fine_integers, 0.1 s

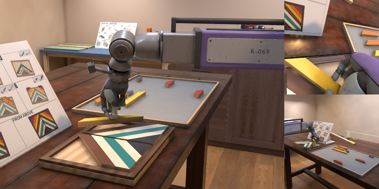R 624 118 51, -17 22 -96, 65 -71 -28, 3, tips 18 30 105, 19 64 105, 7 32 69, -8 28 64, -17 31 57. Base. Camera 227 983 392, 32 -91 -27, -94 -33 1
62427,11827,5116,-26748,-10325,1100,297,1833,3005,10492,1879,6363,10508,685,3241,6944,-761,2841,6438,-1701,3115,5670,0,0,0

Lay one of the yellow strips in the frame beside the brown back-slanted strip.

62415,11808,4880,-26748,-10327,1102,0,1836,3844,9865,1987,5559,10171,683,3251,6939,-773,2843,6321,-1621,3044,5760,-5,19,-1
